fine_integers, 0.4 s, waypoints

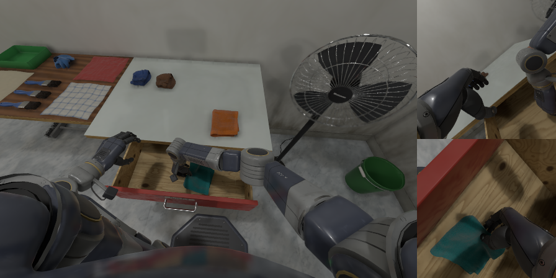R 370 131 674, 0 -56 -83, 0 83 -56, 5, tips 16 39 124, 21 59 126, 4 57 126, -13 51 121, -28 53 109. L 357 309 926, 51 -13 -85, -83 20 -53, 59, tips 14 -10 124, 21 -84 126, 4 -84 125, -12 -84 122, -27 -87 109. Base. Head 5 57. Camera 102 7 1433, 54 5 -84, 9 -100 0
36972,13086,67401,-80,-30042,9121,452,1621,3867,12362,2114,5901,12578,368,5737,12552,-1301,5121,12137,-2770,5302,10940,35653,30902,92614,-16866,21552,-6120,5917,1446,-990,12416,2077,-8380,12565,412,-8433,12521,-1248,-8435,12184,-2730,-8668,10939,0,0,0,862,9938

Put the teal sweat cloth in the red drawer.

36972,14556,66179,-85,-30205,8519,0,1763,6203,11344,1989,4402,11991,432,4912,12175,-1298,5097,12130,-2762,5298,10941,35655,30889,92617,-16865,21553,-6119,5957,1460,-963,12416,2073,-8399,12565,416,-8451,12524,-1244,-8453,12185,-2730,-8662,10941,4,0,0,855,9938
